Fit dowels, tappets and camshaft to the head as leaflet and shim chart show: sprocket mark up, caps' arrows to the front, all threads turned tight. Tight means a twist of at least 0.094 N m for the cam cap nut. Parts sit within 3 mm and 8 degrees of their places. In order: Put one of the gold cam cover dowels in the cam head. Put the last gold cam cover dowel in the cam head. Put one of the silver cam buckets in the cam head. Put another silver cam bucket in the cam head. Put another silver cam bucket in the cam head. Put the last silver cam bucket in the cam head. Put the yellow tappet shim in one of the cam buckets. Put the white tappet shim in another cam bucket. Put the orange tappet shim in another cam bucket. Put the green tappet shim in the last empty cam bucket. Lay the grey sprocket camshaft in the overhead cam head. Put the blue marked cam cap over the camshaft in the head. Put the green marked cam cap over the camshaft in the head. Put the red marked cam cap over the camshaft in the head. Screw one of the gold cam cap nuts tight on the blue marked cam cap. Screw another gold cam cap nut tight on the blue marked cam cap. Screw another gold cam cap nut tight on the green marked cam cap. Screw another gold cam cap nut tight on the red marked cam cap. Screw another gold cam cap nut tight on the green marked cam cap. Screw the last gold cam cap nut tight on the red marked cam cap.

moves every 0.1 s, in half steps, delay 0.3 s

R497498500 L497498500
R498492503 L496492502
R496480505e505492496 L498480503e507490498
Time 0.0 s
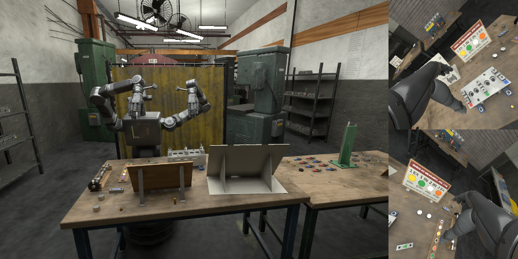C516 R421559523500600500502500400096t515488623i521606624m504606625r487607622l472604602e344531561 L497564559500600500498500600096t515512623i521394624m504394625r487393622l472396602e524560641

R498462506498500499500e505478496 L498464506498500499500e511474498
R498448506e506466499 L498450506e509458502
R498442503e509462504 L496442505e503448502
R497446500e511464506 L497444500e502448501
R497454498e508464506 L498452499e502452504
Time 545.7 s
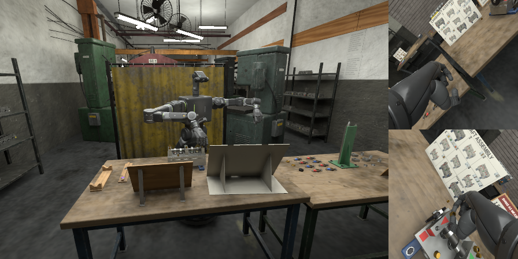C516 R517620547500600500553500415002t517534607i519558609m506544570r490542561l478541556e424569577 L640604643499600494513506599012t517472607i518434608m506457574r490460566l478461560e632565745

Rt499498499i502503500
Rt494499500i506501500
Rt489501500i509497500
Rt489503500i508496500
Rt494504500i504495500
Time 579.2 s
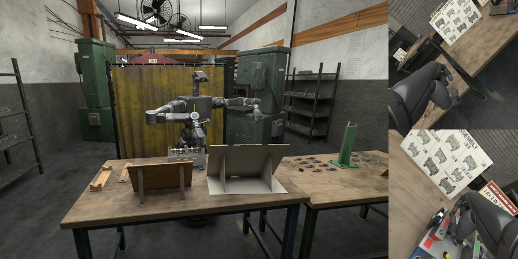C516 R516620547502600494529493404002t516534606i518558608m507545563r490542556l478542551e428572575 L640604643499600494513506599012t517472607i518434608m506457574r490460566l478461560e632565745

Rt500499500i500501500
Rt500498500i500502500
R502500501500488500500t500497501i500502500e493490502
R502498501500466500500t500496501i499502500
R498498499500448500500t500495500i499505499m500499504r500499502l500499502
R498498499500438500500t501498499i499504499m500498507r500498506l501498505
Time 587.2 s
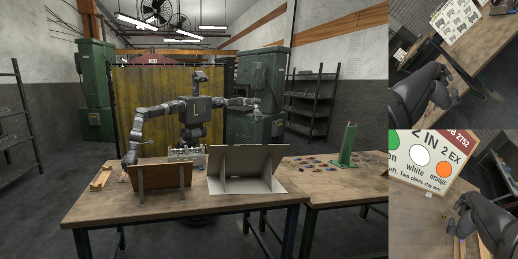C516 R411643490500600501483501401012t517528606i518566608m507543574r490540566l478539560e409571588 L640604643499600494513506599012t517472607i518434608m506457574r490460566l478461560e632565745

hold
hold
hold
hold
R503496500
hold
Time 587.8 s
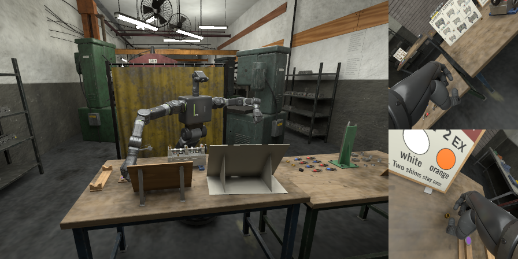C516 R411647490500600500482500402012t517528606i518566608m507543574r490540566l478539560e410573588 L640604643499600494513506599012t517472607i518434608m506457574r490460566l478461560e632565745

hold
R503498500
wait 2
R500508500500494500500
R500520500502490501500
R500530500502492501500
R500536500500494500500
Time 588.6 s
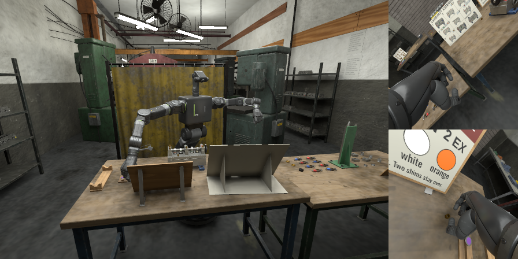C516 R411647490500600500483500402012t517528606i518566608m507543574r490540566l478539560e410573588 L640604643499600494513506599012t517472607i518434608m506457574r490460566l478461560e632565745

R500530500
R500520500
hold
hold
hold
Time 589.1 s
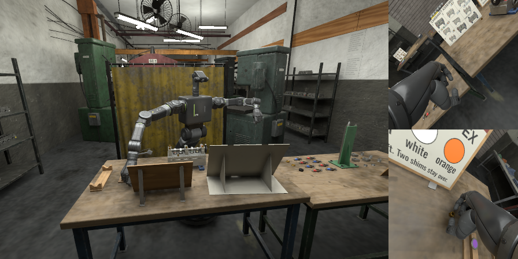C516 R411655490500600500488500401012t517528606i518566608m507543574r490540566l478539560e413577586 L640604643499600494513506599012t517472607i518434608m506457574r490460566l478461560e632565745

Rt500505500i500495500
hold
Ri500495500
Ri500495500
Rt500501500i500495500
Rt501502500i501495500
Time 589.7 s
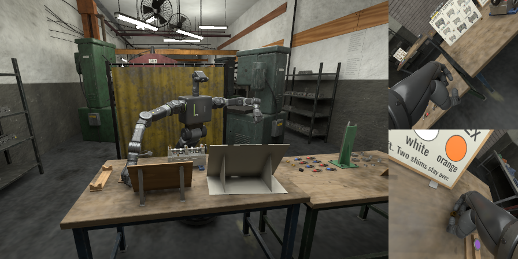C516 R411656490500600500488500401006t517532607i518562608m507543574r490540566l478539560e413577586 L640604643499600494513506599012t517472607i518434608m506457574r490460566l478461560e632565745

Rt500499499i500499499
Rt501502498i501498498m500500499r500500499l501500499
Rt501504497i501496497m500500497r500500497l501500497
Rt501505498i501495498
Rt500505498i501494497m500500497r500500497l501500497
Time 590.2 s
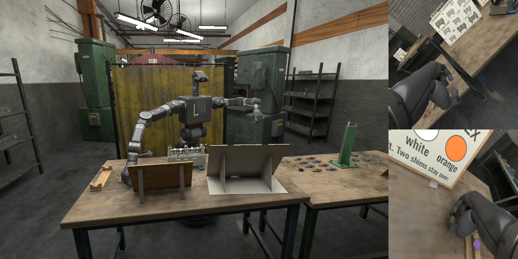C516 R411656490500600500488500401004t517532606i518558608m507543574r490540566l478539560e413577586 L640604643499600494513506599012t517472607i518434608m506457574r490460566l478461560e632565745

Ri501493497m500500497r500500497l501501497
Rt500505498m500500497
Rm500500497r500500497l500500498
Rm500500497l500500498
Rm500500497r500501497l500500498
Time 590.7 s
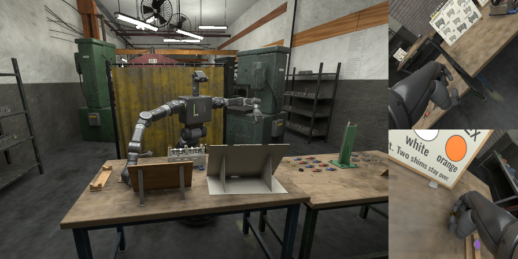C516 R411656490500600500488500401002t518534606i519558608m507543570r490540562l479539556e413577586 L640604643499600494513506599012t517472607i518434608m506457574r490460566l478461560e632565745

R502488501
R503476502m500500497r500501498l500501498
R503456502
R508440506500498500500
R520418517500492500500m500502499r500501499l500501499
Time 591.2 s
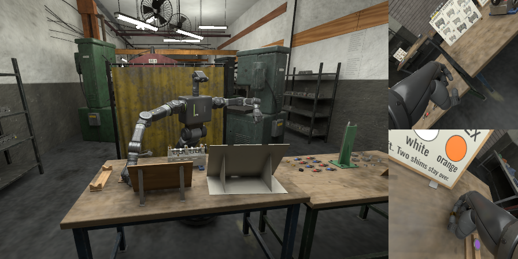C516 R411655490500600500488500401002t518534606i519558608m507543565r490541558l479540552e412576586 L640604643499600494513506599012t517472607i518434608m506457574r490460566l478461560e632565745

R536402532500486500500
R554398548500478500500
R569410562500474500500r499502499
R580426570501470498500
R586438575503466500500
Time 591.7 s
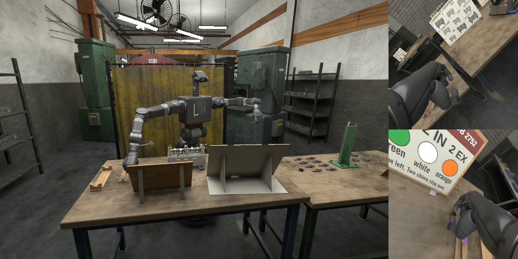C516 R416636494500600500495500400003t518534606i519558608m507545563r490542556l478541551e402567595 L640604643499600494513506599012t517472607i518434608m506457574r490460566l478461560e632565745

R589448577503464500500
R591456579501464498500
R594466581501464498500e482496527
R594472581503464500500e487502518
R596478582503464500500
